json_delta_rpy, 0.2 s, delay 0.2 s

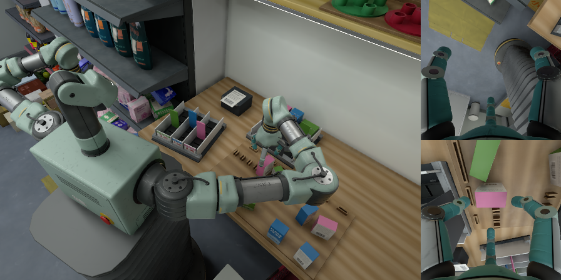R 465 -320 112, 0 -1 -100, -63 77 0, 83, tips 0 -50 146, 43 24 146, -43 24 147. L 273 400 205, 0 0 -100, 68 -74 0, 142, tips 0 82 147, 71 -41 147, -71 -41 147. Base. Camera -200 -450 929, 57 32 -75, 50 -87 1

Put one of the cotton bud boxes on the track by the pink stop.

{"right": {"position": {"x": 0.5, "y": 1.7, "z": -11.0}, "grip": 0.59}}
